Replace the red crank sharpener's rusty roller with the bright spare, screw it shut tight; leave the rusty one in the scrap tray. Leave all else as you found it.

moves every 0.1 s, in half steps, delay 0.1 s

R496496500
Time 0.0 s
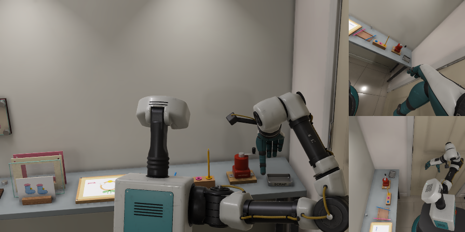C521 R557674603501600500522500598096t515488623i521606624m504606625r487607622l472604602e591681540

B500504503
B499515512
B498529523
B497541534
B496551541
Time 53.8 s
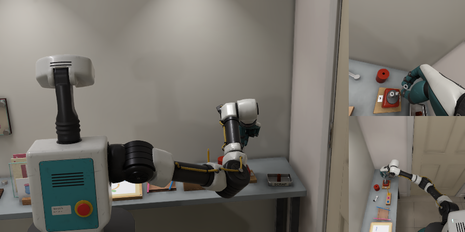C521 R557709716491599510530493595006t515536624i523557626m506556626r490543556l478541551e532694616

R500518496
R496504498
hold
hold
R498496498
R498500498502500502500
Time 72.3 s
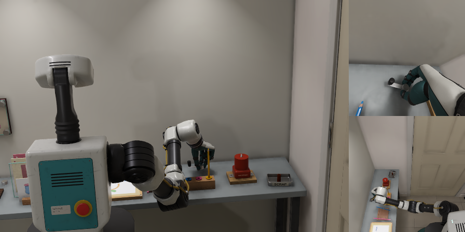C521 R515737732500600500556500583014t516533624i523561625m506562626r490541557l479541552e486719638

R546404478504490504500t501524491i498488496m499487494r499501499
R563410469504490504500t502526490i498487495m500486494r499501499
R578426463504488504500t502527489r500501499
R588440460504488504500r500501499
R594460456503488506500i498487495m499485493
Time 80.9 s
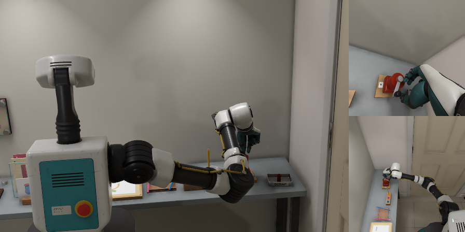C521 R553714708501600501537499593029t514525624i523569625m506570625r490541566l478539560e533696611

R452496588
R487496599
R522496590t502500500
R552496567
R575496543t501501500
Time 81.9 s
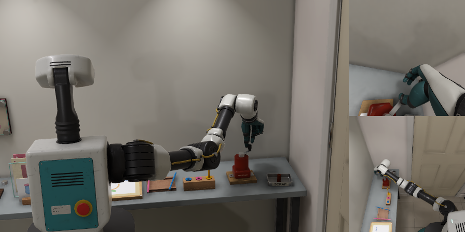C521 R565714730499600500537500593031t517524625i523569625m506570625r490541566l478539560e513688644

R496496411t498500500
R465496421t498499500
R436496432
R410496456
R395498489t500498501
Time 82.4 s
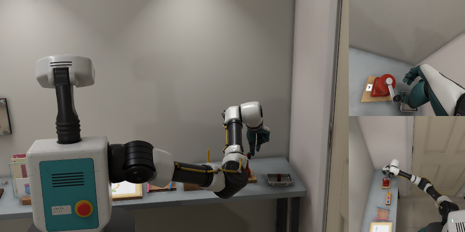C521 R564714710501600501537499593028t514526624i523569625m506570625r490541566l478539560e532695615

R405498528
R428498566t501497501
R455496582t501499500
R481496577
R505496557t502500500
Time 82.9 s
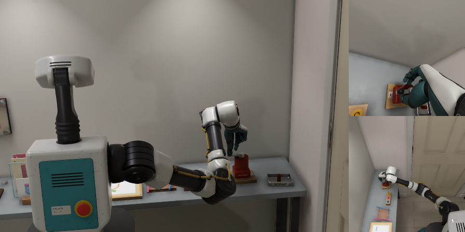C521 R544714718500600501537500593031t514523625i523569625m506570625r490541566l478539560e519705626

R515496535t502501500
R514496521
Rt502510499
R504498504t502513499
Rt502514498
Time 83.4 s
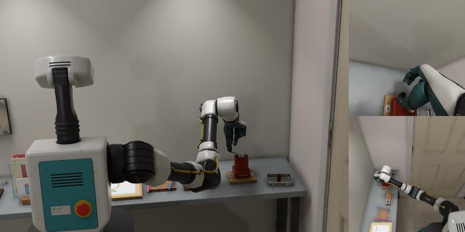C521 R545714727500600500537500593039t515515625i523569625m506570625r490541566l478539560e511701638

Rt502515498
Rt502514498
R502496502t502514498
R505496507t502513497
R507496509t502513497
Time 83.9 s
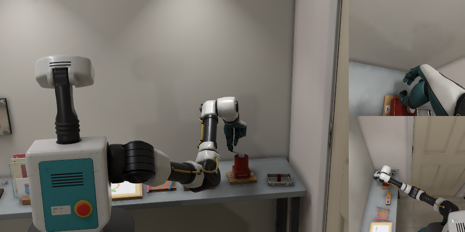C521 R546714727500600500537500593033t515522625i523569625m506570625r490541566l478539560e511701638

R509496511
R511494511t503513497
R511494509t503514497
R511494509
R511496509t502516497
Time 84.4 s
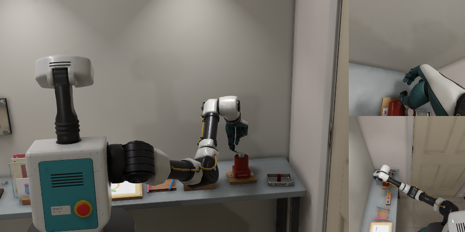C521 R547714729500600500537500593033t515521625i523569625m506570625r490541566l478539560e510699640

R511496509
R511494507t501517497
R512494505
R514494503t499507498
R514496501t498500500
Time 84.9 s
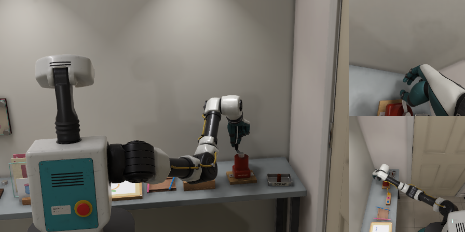C521 R550714732500600500537500593020t518534623i523569625m506570625r490541566l478539560e509697643

R514496499t497497501
R516496497t496494501
R516498495t495492501
R518498496t493491501
R498496496500500500500t492490502
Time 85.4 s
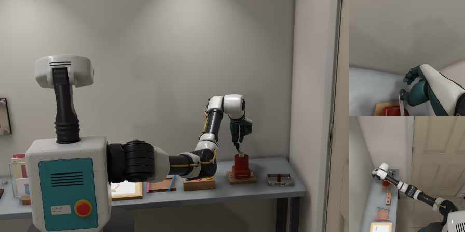C521 R552714734499600501537500593021t520534623i523569625m506570625r490541566l478539560e509694644

Rt491489502
Rt491487502
Rt492487501
Rt492486501
Rt492485501
Rt492484501i500501500
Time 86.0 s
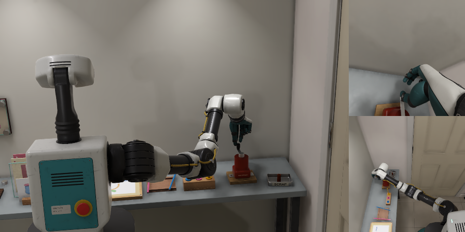C521 R551714734499600501537499593025t516529623i523569625m506570625r490541566l478539560e508694645

R503490494t492471499i500513500m500512500
R500478502t492455496i500524500m500524500
R500460502t495449490i500529500m500534500
R496442498t502473494i500522499
R496426480t506498501i500511499
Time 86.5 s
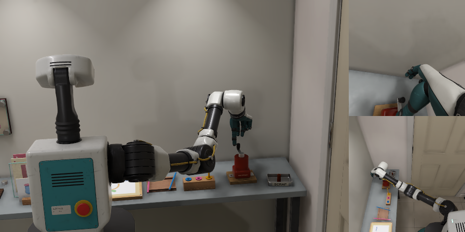C521 R552709735499600500537500593096t509480619i524597626m506599626r490541566l478539560e507691647

R494414453500500498500t505510505i500506499
R494416427t503510504
R492428409498500500500
R492448413
R494466431498500500500
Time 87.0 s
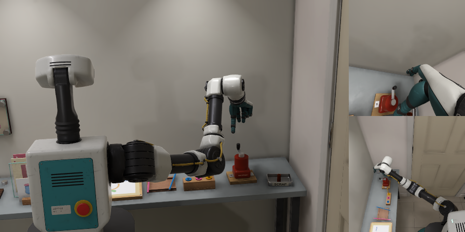C521 R551691720501600500537499593096t515487622i523604625m506606626r490541566l478539560e515691641

R494482459
hold
hold
R498496498
hold
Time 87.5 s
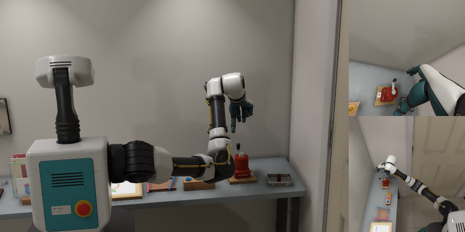C521 R550688714501600500537500593096t515488623i523604625m506606626r490541566l478539560e522692633

hold
hold
hold
hold
hold
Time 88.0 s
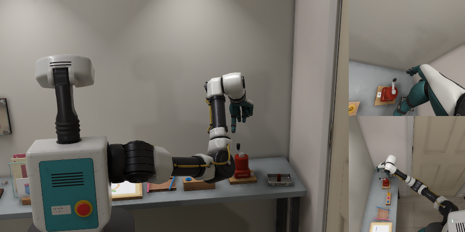C521 R550688713500600500537500593096t515488623i523604625m506606626r490541566l478539560e522691633

hold
hold
hold
hold
hold
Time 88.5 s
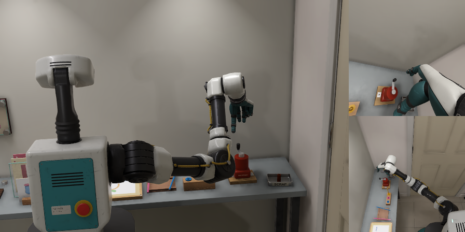C521 R550688713500600500537500593096t515488623i523604625m506606626r490541566l478539560e522691633

done
